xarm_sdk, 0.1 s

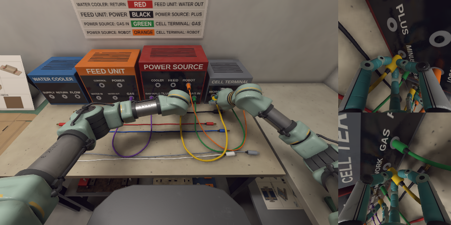R 658 -240 68, 74 14 -66, -68 17 -72, 16, tips 0 -14 145, 15 8 146, -15 9 146. L 656 -59 58, 76 -12 -63, 64 18 74, 15, tips 0 12 144, 16 -7 146, -15 -7 146. Base. Head 0 45. Camera 109 -2 528, 71 0 -71, 0 -100 0
right.set_servo_cartesian([658.2, -239.7, 68.0, -132.8, 12.4, -90.6])
right.set_gripper_position(97)
right.move_thumb(0.0, -13.7, 145.0)
right.move_index(15.4, 8.2, 146.1)
right.move_middle(-15.0, 8.6, 145.7)
left.set_servo_cartesian([656.3, -58.9, 58.1, 130.4, 12.2, 91.4])
left.set_gripper_position(88)
left.move_thumb(0.0, 12.2, 144.0)
left.move_index(16.1, -6.7, 146.1)
left.move_middle(-14.9, -7.0, 145.8)
base.move(0.0, 0.0, 0.0)
head.move(-0.1, 44.7)

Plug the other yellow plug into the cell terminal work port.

right.set_servo_cartesian([665.4, -239.7, 68.2, -132.8, 12.4, -90.8])
right.set_gripper_position(5)
right.move_thumb(0.0, -11.9, 144.0)
right.move_index(-5.6, 4.2, 135.1)
right.move_middle(4.9, 4.6, 135.1)
left.set_servo_cartesian([663.5, -58.8, 58.5, 130.7, 12.2, 91.6])
left.set_gripper_position(0)
left.move_thumb(0.0, 4.9, 140.4)
left.move_index(-0.6, 0.6, 137.7)
left.move_middle(0.9, 0.6, 137.5)
base.move(0.1, 0.0, 0.0)
